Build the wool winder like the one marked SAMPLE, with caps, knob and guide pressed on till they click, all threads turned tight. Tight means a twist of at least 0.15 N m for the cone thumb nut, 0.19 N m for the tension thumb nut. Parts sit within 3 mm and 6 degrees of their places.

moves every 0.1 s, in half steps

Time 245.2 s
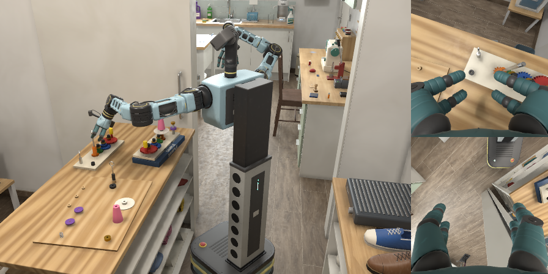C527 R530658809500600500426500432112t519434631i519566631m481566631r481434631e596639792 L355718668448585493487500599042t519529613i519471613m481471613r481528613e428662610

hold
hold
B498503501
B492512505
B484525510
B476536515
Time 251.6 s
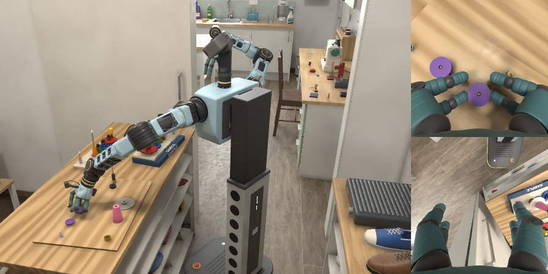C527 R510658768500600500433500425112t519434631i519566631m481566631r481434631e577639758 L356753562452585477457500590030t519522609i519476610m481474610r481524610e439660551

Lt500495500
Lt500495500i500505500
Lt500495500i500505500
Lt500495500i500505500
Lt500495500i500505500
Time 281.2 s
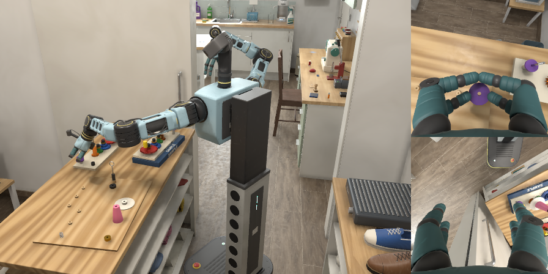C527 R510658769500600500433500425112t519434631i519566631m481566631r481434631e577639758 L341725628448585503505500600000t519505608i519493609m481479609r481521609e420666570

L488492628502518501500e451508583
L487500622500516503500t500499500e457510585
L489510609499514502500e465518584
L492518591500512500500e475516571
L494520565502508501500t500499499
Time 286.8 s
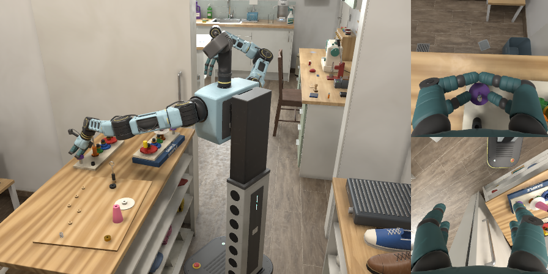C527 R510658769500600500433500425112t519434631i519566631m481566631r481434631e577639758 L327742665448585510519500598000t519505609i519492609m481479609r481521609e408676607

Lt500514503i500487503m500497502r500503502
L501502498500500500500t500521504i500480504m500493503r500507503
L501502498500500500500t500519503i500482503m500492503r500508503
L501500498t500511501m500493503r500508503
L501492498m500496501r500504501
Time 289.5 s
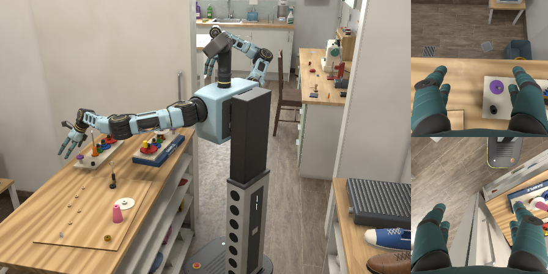C527 R510658769500600500433500425112t519434631i519566631m481566631r481434631e577639758 L326726653448585510519500598112t519565631i519435631m481435631r481565631e409670594

hold
L505492486500496500500t500494500i500506500m500507500r500493500
L509486472500492500500t500488500i500512500m500513500r500488500
L513478445500486500500t500488500r500488500
L518474419500482500500t500489500i500511500m500511500r500489500
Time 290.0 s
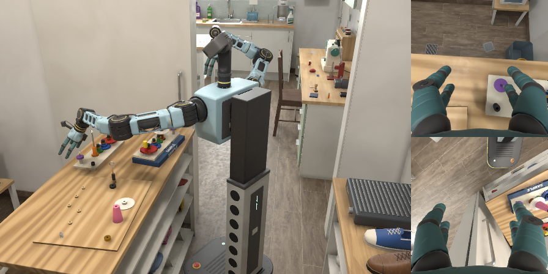C527 R510658769500600500433500425112t519434631i519566631m481566631r481434631e577639758 L327724648448585507514500599093t519554631i519445631m481446631r481555631e410669591

L523476395500476500500t500489500i500511500m500511500r500489500
L526484377500474500500t500488500i500511500m500512500r500489500
L529496370500470500500t500489500i500511500m500512500r500489500
L530506365500470500500t500489500i500511500m500511500r500489500
L530512365500468500500t500488500i500511500m500512500r500489500
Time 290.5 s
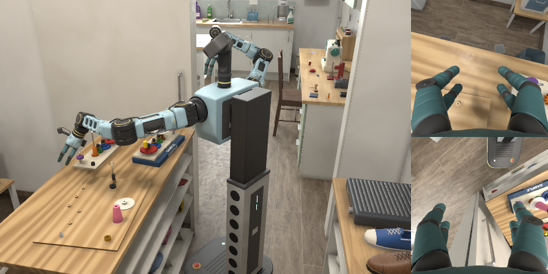C527 R510658768500600500433500425112t519434631i519566631m481566631r481434631e577639758 L332722622446584497494500600062t519538631i519460632m481461631r481540631e417666574

L529514363498470499500t500488500i500511500m500512500r500488500
L531514364498470499500t500490500i500512500m500512500r500488500
L531514364500468497500t500495500i500506500m500505500r500495500
L530514365500468500500t500497500i500505500m500505500r500495500
L530514365500468500500t500497499i500504499m500504499r500496499
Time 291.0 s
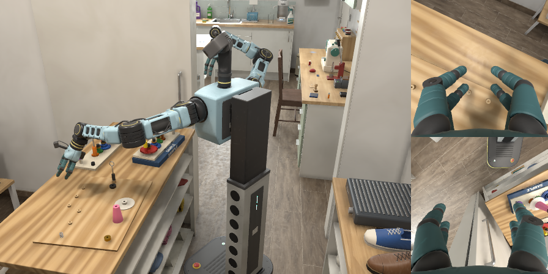C527 R510658768500600500433500425112t519434631i519566631m481566631r481434631e577639758 L337725596449585486474500597040t519527631i519470632m481472631r481529631e427662561

L530512365500470500500t500494498i500509498m500509498r500491498
L531512364498468499500t500499500i500503500m500501500r500498500e543488462
L531514364500468500500i500501500e545492466
L531514367500468500500t500503501
L531514367500470500500
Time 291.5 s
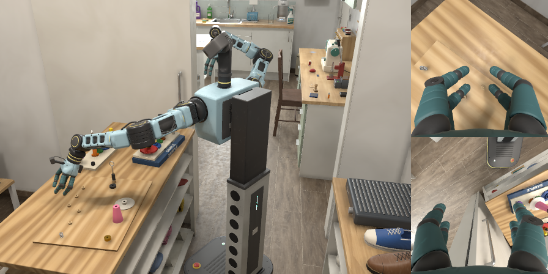C527 R510658768500600500433500425112t519434631i519566631m481566631r481434631e577639758 L344728568453585476453499588034t519525631i519475631m481475631r481525631e437659553

L533514365498470499500
L533514365498470499500
L531518367498468499500
L529524373500470500500
L527534379499472502500
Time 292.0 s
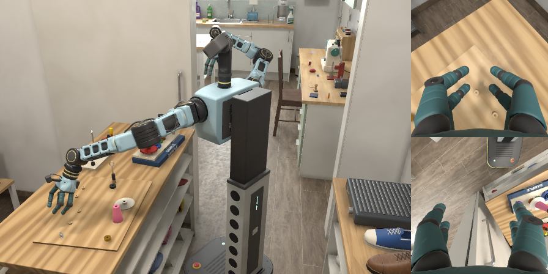C527 R510658768500600500433500425112t519434631i519566631m481566631r481434631e577639758 L350733537461585465433500575035t519526631i519475631m481475631r481526631e443657549

L526540395499476502500
L521540414499480502500e493512502
L516532437498484499500e494512505
L511522458
L508512479500494500500
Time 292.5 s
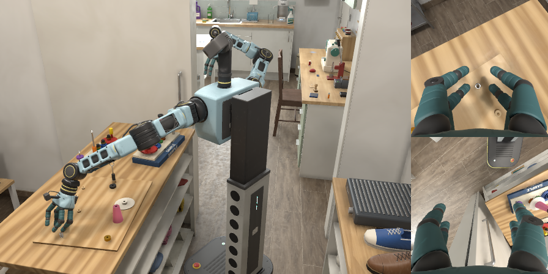C527 R510658768500600500433500425112t519434631i519566631m481566631r481434631e577639758 L354740522465585460425500566035t519526631i519475631m481475631r481526631e441659550

hold
L504500498
hold
hold
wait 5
L503506502t500495500i500505500m500505500r500495500
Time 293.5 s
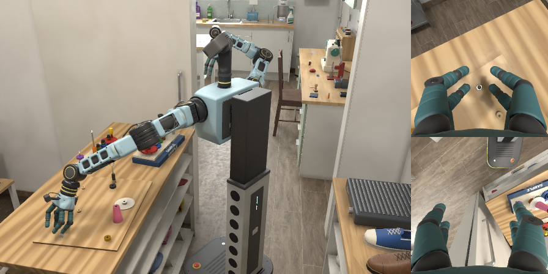C527 R510658768500600500433500425112t519434631i519566631m481566631r481434631e577639758 L354741521465585460424500565035t519526631i519475631m481475631r481526631e441659550

L503516502
L503528502t500495500m500505500r500495500
L502536501t500495500i500505500m500505500r500494500
L503532500t500495500i500505500m500505500r500495500
L503522500t500495500m500505500r500495500
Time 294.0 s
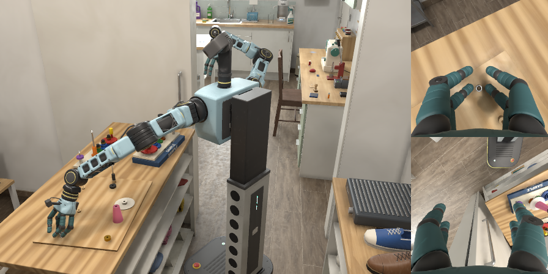C527 R510658768500600500433500425112t519434631i519566631m481566631r481434631e577639758 L354747521465585460424500565019t519518631i519482631m481482631r481518631e438660552

L503512500t500495500i500505500m500505500r500494500
Lt500495500i500505500m500505500r500495500
L503500500t500495500i500505500m500505500r500495500
Lt500495500i500505500m500505500r500494500
Lt500495500i500505500m500501500r500499500
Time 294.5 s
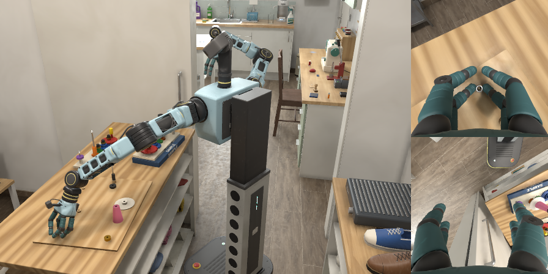C527 R510658768500600500433500425112t519434631i519566631m481566631r481434631e577639758 L354748522465585460424500565006t519510631i519488631m481487632r481513632e437661552

Lt500495500i500505500
Lt500495500i500505500m500500499r500500499
L503498500t500496500i500505500
L503492500t500499499i500502499m500505498r500495498
L503484500t500496498i500506497m500510497r500490497
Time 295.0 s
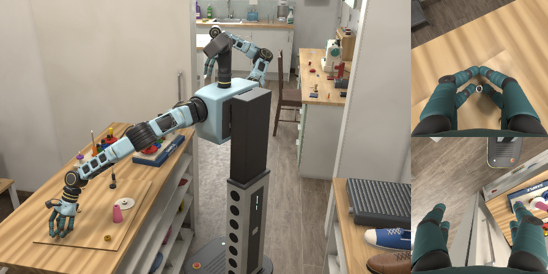C527 R510658768500600500433500425112t519434631i519566631m481566631r481434631e577639758 L354748522465585460424500565000t519506631i519492631m481487631r481513631e438661552

L503472500t500498498i500504497m500508498r500493498
L503464500
L502466501t500498499
L503472500i500503499
L502482501
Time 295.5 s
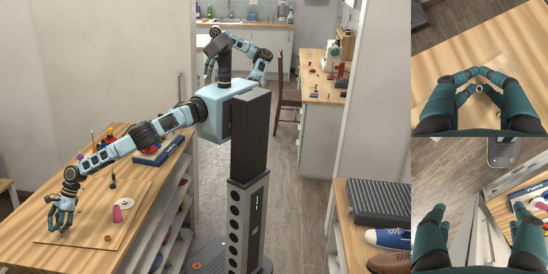C527 R510658768500600500433500425112t519434631i519566631m481566631r481434631e577639758 L354742521465585460424500565000t519506631i519493630m481487632r481512631e440659551

hold
hold
hold
L502490507500502500500
L501480518500504500500
L498464540500508500500
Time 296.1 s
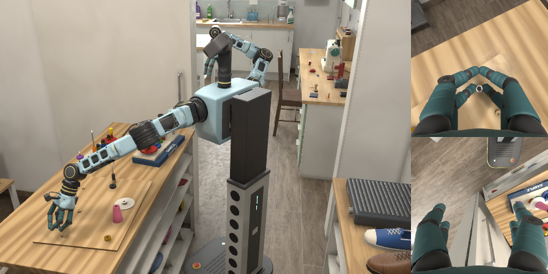C527 R510658768500600500433500425112t519434631i519566631m481566631r481434631e577639758 L354740523465585460425500566000t519506631i519493631m481487632r481512631e441658550

L493452564500512500500e517496490
L487448588500518500500
L485450608500522500500
L483460621500524500500
L482470629500524500500
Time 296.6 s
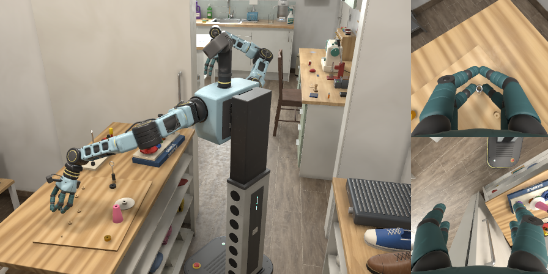C527 R510658768500600500433500425112t519434631i519566631m481566631r481434631e577639758 L351731541461585465434500575000t519506631i519493631m481487632r481512631e443657549

L483478631500526500500
L481480633500526500500
L481482633500526500500
L482482636502526501500
L482482636502526501500
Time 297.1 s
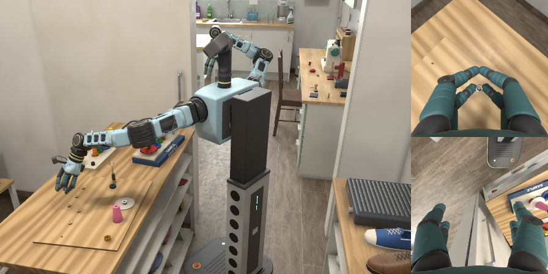C527 R510658768500600500433500425112t519434631i519566631m481566631r481434631e577639758 L346727569455585472449501586000t519506631i519493631m481487632r481512631e437658553

L483482634502526501500
L481482633500526500500
L483482634500526500500
L483482634500526500500
L483482634502526501500
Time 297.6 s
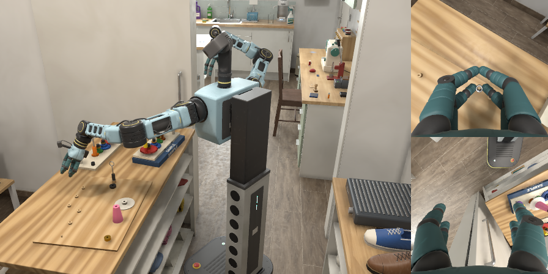C527 R510658769500600500433500425112t519434631i519566631m481566631r481434631e577639758 L342723597451585481465501594000t519506631i519493631m481487632r481512631e427662560

L482480636502526501500
L483482634502526501500
L483480634500526500500e449512569
L483482634500528500500e453512577
L483480634500528500500e455508581
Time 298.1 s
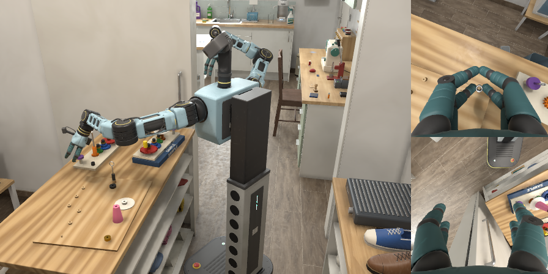C527 R510658769500600500433500425112t519434631i519566631m481566631r481434631e577639758 L337720626448585491484501599000t519506631i519493631m481487632r481512631e417666574

L483484634502526501500
L483492631502526501500
L485502625500524503500
L486514609500522503500
L490522594502518501500
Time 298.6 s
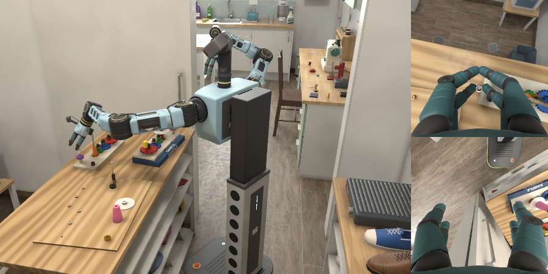C527 R510658769500600500433500425112t519434631i519566631m481566631r481434631e577639758 L333719653447585500502501600000t519506631i519493631m481487632r481512631e409668592

L493522567502514501500
L497518545502510501500
hold
hold
hold
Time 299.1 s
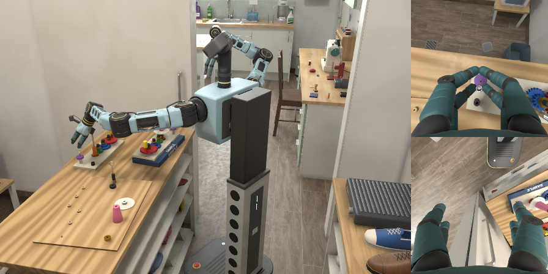C527 R510658769500600500433500425112t519434631i519566631m481566631r481434631e577639758 L332723663447585505509500600000t519506631i519493631m481487632r481512631e408670600

hold
hold
hold
L500498497
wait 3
L497504500
L490508503
